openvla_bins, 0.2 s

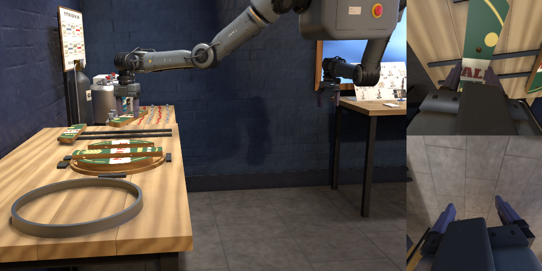R 663 -166 2145, 2 97 23, 93 -10 35, 94. L -300 -85 1615, 1 97 24, -97 -4 22, 56. Base. Camera 1208, -2 -97 -23

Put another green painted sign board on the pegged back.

128 128 128 128 128 128 255 130 136 106 129 156 135 126 128 128 128
